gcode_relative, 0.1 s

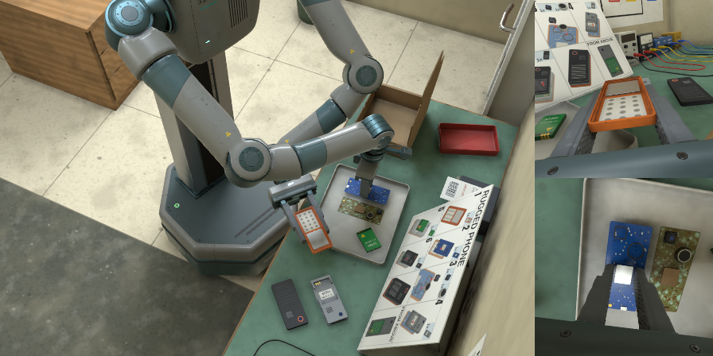R 588 90 25, 0 0 -100, 42 -91 0, 28. L 605 -137 64, 94 -34 -6, -34 -94 0, 57. Camera 1106 -685 1428, -44 35 -83, 67 74 -4

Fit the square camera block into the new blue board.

T2 G91 G1 X0.0 Y0.0 Z0.0 A0.0 B0.0 C0.0 S47.2
